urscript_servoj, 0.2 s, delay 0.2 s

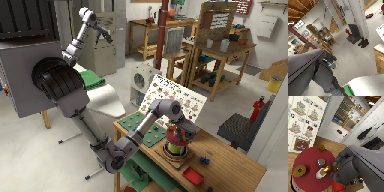R joints 13 19 107 0 -88 33, 519 -417 157, 0 1 -100, 85 -53 0, 17, tips 14 32 123, 22 62 124, 5 68 125, -11 40 62, -27 37 56. L joints 53 27 97 28 -112 3, 593 425 416, 0 0 -100, -100 0 0, 96, tips 15 12 123, 26 -105 124, 5 -106 125, -16 -106 122, -40 -102 103. Torso joints 804. Base. Camera -148 -771 805, 61 60 -51, 73 -68 7
servoj([0.2278, 0.3352, 1.8637, -0.0029, -1.5426, 0.5754]) # right
rq_move(209) # right
set_thumb([0.014, 0.032, 0.123]) # right
set_index([0.022, 0.062, 0.124]) # right
set_middle([0.005, 0.068, 0.125]) # right
set_ring([-0.011, 0.040, 0.062]) # right
set_little([-0.027, 0.037, 0.056]) # right
servoj([0.9236, 0.4735, 1.6885, 0.4925, -1.9530, 0.0577]) # left
rq_move(0) # left
set_thumb([0.015, 0.012, 0.123]) # left
set_index([0.026, -0.105, 0.124]) # left
set_middle([0.005, -0.106, 0.125]) # left
set_ring([-0.016, -0.106, 0.122]) # left
set_little([-0.040, -0.102, 0.103]) # left
set_torso([0.804])
set_base([0.000, 0.000, 0.0000])

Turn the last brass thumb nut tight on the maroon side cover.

servoj([0.1597, 0.6701, 1.8756, 0.7567, -1.3190, -0.0461]) # right
rq_move(195) # right
set_thumb([0.015, 0.029, 0.124]) # right
set_index([0.022, 0.067, 0.125]) # right
set_middle([0.005, 0.066, 0.125]) # right
set_ring([-0.011, 0.040, 0.066]) # right
set_little([-0.027, 0.037, 0.059]) # right
servoj([0.9246, 0.4741, 1.6877, 0.4923, -1.9532, 0.0568]) # left
